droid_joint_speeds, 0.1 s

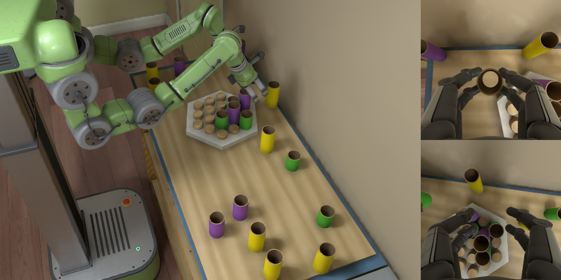R joints -13 5 67 47 143 111 -123, 654 -68 178, 45 8 -89, 18 -98 0, 55, tips 19 -36 146, 18 36 146, -18 36 146, -18 -36 147. L joints -6 12 45 62 141 111 -122, 676 148 141, 46 0 -89, -3 -100 -1, 27, tips 19 20 146, 18 -23 147, -18 -24 146, -18 21 146. Torso joints 672. Base. Camera 146 -1099 1165, 22 64 -74, 95 -32 0

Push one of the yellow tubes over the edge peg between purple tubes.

[0.46, -0.15, 0.10, 0.09, 0.15, 0.08, -0.35, 0.55, 0.000, 0.000, 0.000, 0.000, 0.000, 0.000, 0.000, 0.000, 0.000, 0.000, 0.000, 0.000, -0.28, -0.55, 0.36, 0.42, -0.28, 0.37, -0.09, 0.90, 0.000, 0.000, 0.000, 0.000, 0.000, 0.000, 0.000, 0.000, 0.000, 0.000, 0.000, 0.000, 0.000, 0.000, 0.000, 0.00]
